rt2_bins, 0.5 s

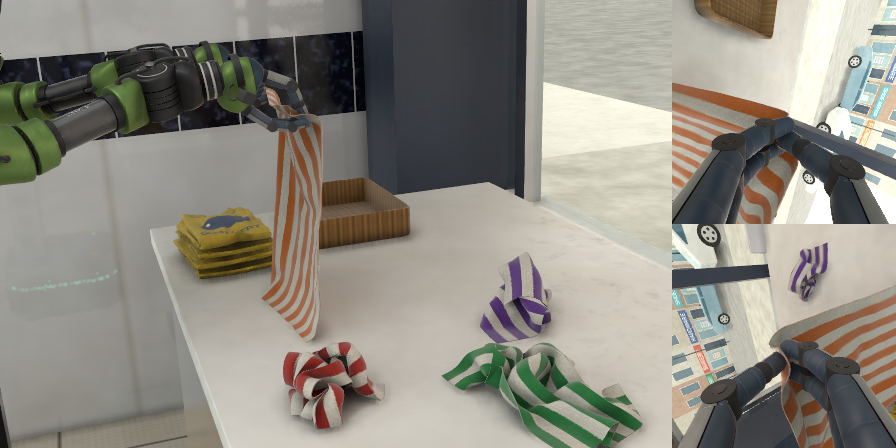R 499 -131 388, 84 1 -54, -54 6 -84, 0, tips 0 -5 146, 12 5 148, -12 5 147. L 496 131 387, 84 1 -54, 54 8 84, 0, tips 0 2 144, 12 1 146, -12 -4 148. Base. Camera 143 -1486 644, 28 91 -30, 95 -30 -5

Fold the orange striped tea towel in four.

0 170 129 106 129 150 128 255 128 128 128 128 128 128 128 128 128 171 129 106 127 150 128 255 128 128 128 128 128 128 128 128 128 128 128 128
